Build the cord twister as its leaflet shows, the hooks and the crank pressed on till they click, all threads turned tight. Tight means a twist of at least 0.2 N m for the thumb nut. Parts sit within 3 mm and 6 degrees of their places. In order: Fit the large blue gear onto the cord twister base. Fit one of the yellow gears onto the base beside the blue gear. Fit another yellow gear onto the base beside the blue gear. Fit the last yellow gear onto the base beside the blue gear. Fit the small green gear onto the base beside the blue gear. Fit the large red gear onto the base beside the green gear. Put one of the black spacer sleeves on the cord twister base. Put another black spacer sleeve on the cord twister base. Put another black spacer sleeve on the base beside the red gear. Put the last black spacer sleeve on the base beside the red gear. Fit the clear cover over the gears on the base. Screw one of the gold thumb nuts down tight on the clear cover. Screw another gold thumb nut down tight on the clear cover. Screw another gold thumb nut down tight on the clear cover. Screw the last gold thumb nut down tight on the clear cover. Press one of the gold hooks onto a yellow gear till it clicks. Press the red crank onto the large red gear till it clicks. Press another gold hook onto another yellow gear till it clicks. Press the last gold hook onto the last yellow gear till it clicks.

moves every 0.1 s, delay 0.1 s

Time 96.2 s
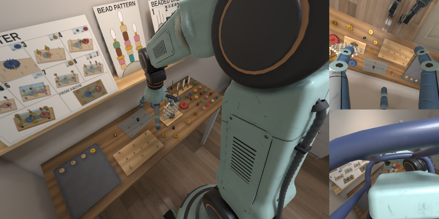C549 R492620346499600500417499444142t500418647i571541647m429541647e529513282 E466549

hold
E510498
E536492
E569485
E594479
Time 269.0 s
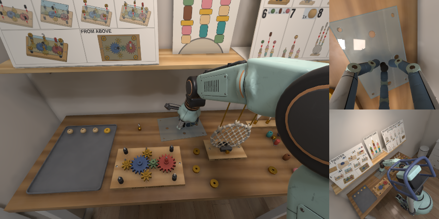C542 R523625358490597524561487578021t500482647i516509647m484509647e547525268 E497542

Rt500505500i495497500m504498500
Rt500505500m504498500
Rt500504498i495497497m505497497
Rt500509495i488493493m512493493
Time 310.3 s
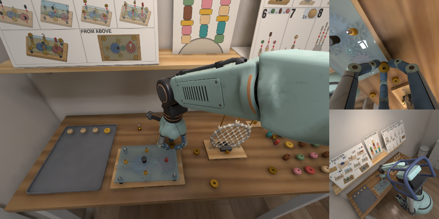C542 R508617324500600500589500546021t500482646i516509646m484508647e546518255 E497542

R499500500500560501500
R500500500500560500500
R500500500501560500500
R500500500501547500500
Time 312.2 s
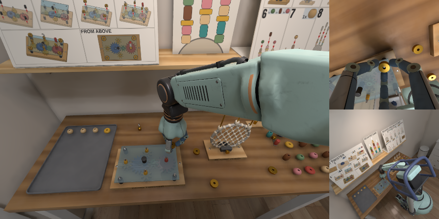C542 R508616324500600500567500426028t500478646i519511647m481511647e546518255 E497542

Rt500499500m498501500
R500500500500487500500t500499500i501501500
R500500500500465500500
R500500500500449500500t500499500
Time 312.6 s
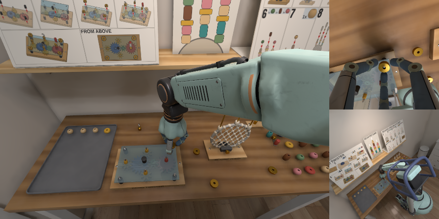C542 R508616324500600500583500444033t500476646i521512647m478512647e546518255 E497542

R500500500500444499500
R500500500500444499500
R500500500499444500500
R500500500499443500500
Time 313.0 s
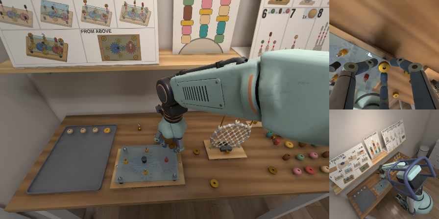C542 R508616324500600500597500526034t500475646i521512647m478512647e546518255 E497542

R500500500500443500500
R500500500500443500500
R500499500499444500500
R500500500499442499500
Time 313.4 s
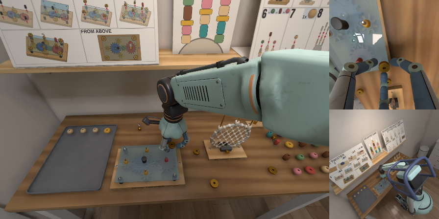C542 R508616324500600500553500585034t500475646i521512647m478512647e546518255 E497542

R500500500500443500500
R500500500500443500500
R501500500500443500500
R500500500500443499500
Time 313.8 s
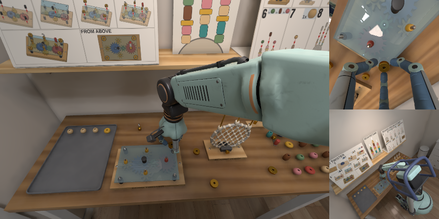C542 R508616324500600500471500596034t500475646i521512647m478512647e546518255 E497542

R500500500500443499500
R500500500499443500500
R500500500499442500500
R500500500500443499500
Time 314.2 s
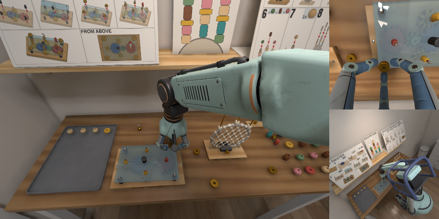C542 R508616324500600500408500540034t500475646i521512647m478512647e546518255 E497542

R500500500500443499500
R500500500500457500500
R500500500500479500500
hold
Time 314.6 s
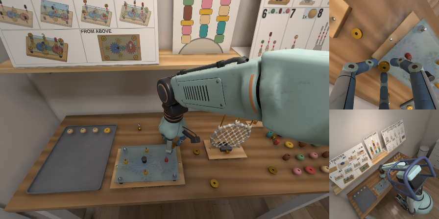C542 R508616324500600500404500471034t500475646i521512647m478512647e546518255 E497542

hold
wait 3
R500501500
hold
hold
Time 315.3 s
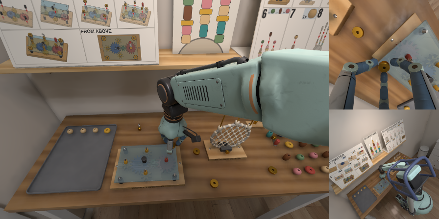C542 R508616324500600500405500469034t500475646i521512647m478512647e546518255 E497542

hold
Rt500504500i495497500m505498500
hold
Rt500504500m505497500
Rt500504501i495497500m505497500
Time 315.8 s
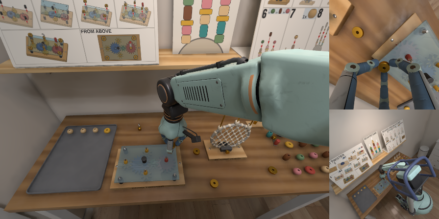C542 R508616324500600500405500469026t500478646i518510647m482511647e546518255 E497542

Rt500504501i499500500m501499500
R500500500t500501500i498499499m502499499
Rt500507496i490494494m511494494
Rt500513493i481489489m519489489
Rt500518490i476486485m524486485
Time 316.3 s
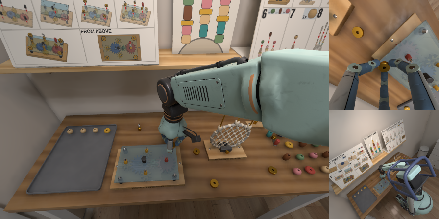C542 R508616324500600500405500469023t500481647i517510647m483510647e546518255 E497542

Rt500517491i477487486
R500499500500512500500i478487486
R500499500500534500500
R500499500500550500500
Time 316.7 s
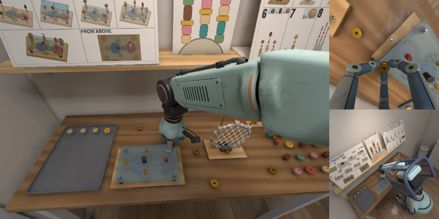C542 R508617324500600500403500476020t500482646i516509646m484509646e546518255 E497542

R500499500500556501500
R500499500500556501500
R500499500500555500500
R500499500500556500500
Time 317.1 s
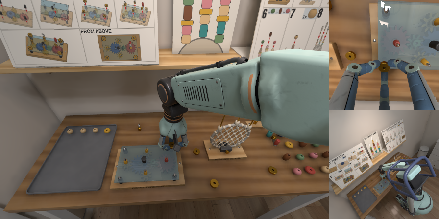C542 R508617324500600500421500561020t500482646i516508646m485510646e546518255 E497542

R500499499501556500500i476489486m521486486
R500499499501555500500
R500499500500555500500
R500499500500556501500
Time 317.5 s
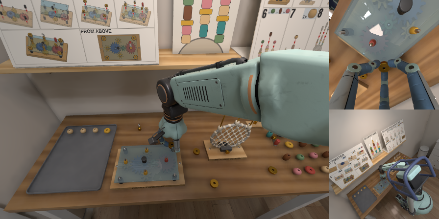C542 R508617324500600500482500598020t500482646i516508646m485510646e546518255 E497542

R500499500501555501500
R500499500501555500500
R500499500500555500500
R500499500500555500500
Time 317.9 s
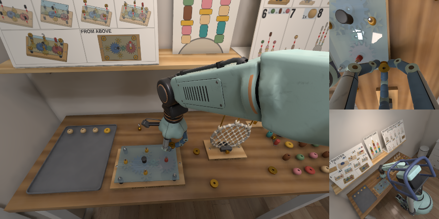C542 R508617324500600500561500579020t500482646i516508646m485510646e546518255 E497542

R500499500500556500500
R500499500501549500500i476490486m520484486
R500499500501534500500
R500499500500525500500i475492486
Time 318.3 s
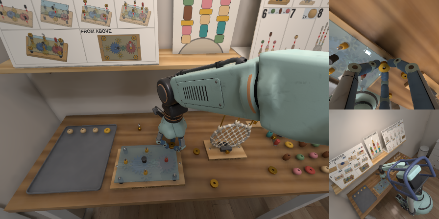C542 R508617324500600500600500507020t500482646i517507646m486511646e546518255 E497542

R500500500500521500500
R500499500500520500500
R500499500500521500500i474493486m518481487
R500500500500521500500
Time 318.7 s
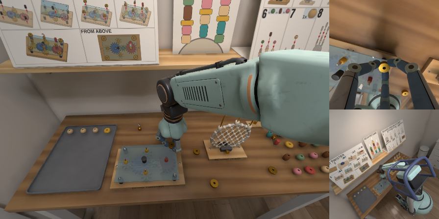C542 R508617324500600500597500475020t500482646i517507646m486512646e546518255 E497542

R500499500501521500500
R500499500501521500500i473495486m517480487
R500499500500520500500
R500499500500521500500i472496486m516479487
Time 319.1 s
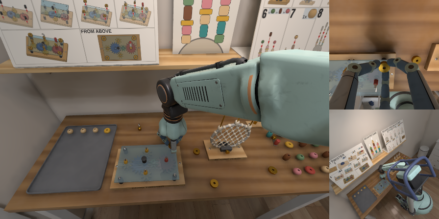C542 R508617324500600500585500447020t500482646i517506646m487512646e546518255 E497542

R500499500500521500500
R500499500500516500500i472497485m515477486
R500500499500508500500t501516491i472499486m515475485
hold
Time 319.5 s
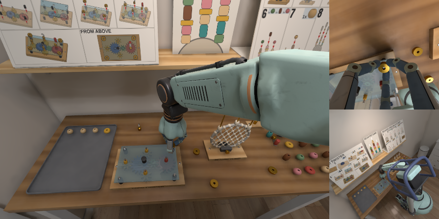C542 R508617324500600500570500428020t500482646i516505646m487513646e546518255 E497542

R499500499500501500500t501516491i473501486m514473485
hold
Rt500509496i486499494m509486493
R499499499t500500501i500500501m501500500
Rt500498500i502501500m498501500
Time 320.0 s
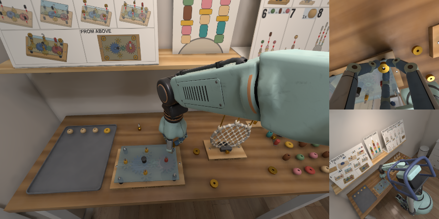C542 R508617324500600500568500427021t500481646i516504646m487514646e546518255 E497542

Rt500496500i503503500m496501500
Rt500491500i507508500m490502500
Rt500491500i508509500m489501500
Rt500495500i506508500m492500500
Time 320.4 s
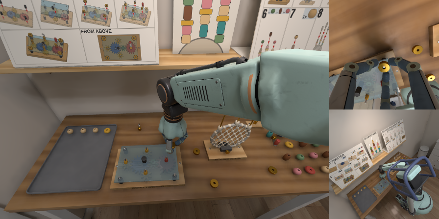C542 R508616324500600500568500427037t500473646i524510646m479516647e546518255 E497542

Rt500499500i502504500
Rm499499500
Ri499500500
R500495500
R500487500
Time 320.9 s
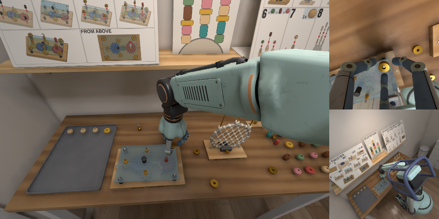C542 R508616324500600500568500427042t500472646i525514646m475515646e546518254 E497542

R505480499499495500500
R515476498497486499500
R527482497495475498500
R535496495493467496500
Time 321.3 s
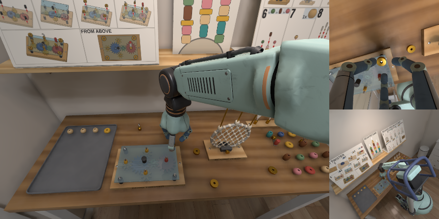C542 R511609323501600498575498434042t500472646i525514646m475515646e548517252 E497542

R538511495490463496500
R536521496488464497500
R531525498488470497500
R524522500490478498500
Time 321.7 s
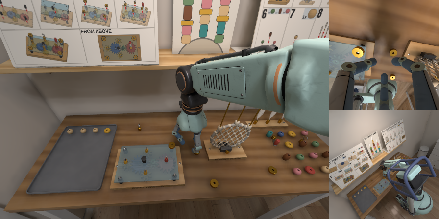C542 R528613321509599486598489486042t500472646i525514646m475515646e548518255 E497542

R516516501492485499500
R509509501496492500500
R503503500499497500500
R501501500
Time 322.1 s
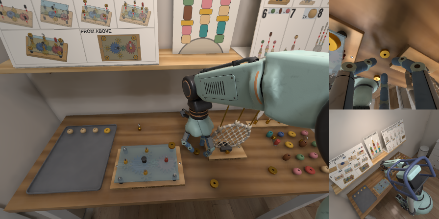C542 R534619321513597479599488506042t500472646i525514646m475515646e548520259 E497542

R500501500499500499500
hold
R500500500500500500500
hold
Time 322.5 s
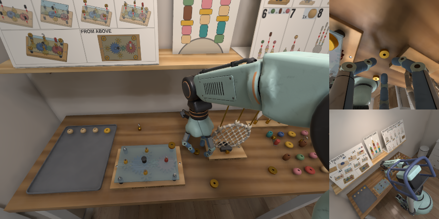C542 R534619321514596478599487506042t500472646i525514646m475515646e547521260 E497542

hold
R499507501
R499514502
R499517501
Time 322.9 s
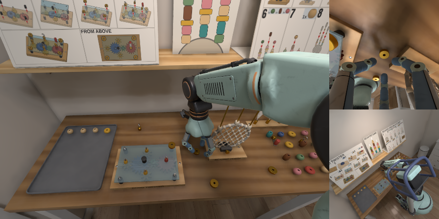C542 R534620321514597478599487506042t500472646i525514646m475515646e547521261 E497542

R500516500
R500510500
hold
hold
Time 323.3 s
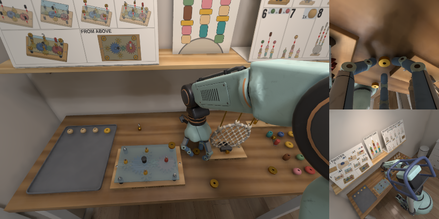C542 R534626321514597478599487506041t500472646i525514646m475515646e547522263 E497542

Rt500504500i495498500m504497500
Ri492496500
Ri496498500m504497500
Rt500504500i496498500m504498500
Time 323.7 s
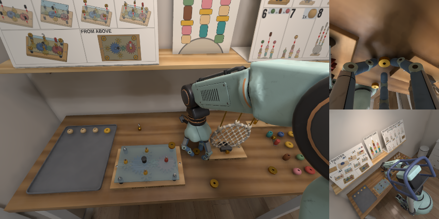C542 R534626321514597478599487506033t500475646i520512647m478513647e547522263 E497542

Ri501500500m504498500
Rt500501500i498498499m502499499
Rt500502499i493495497m505497498
Rt500505497i489493495m508495496
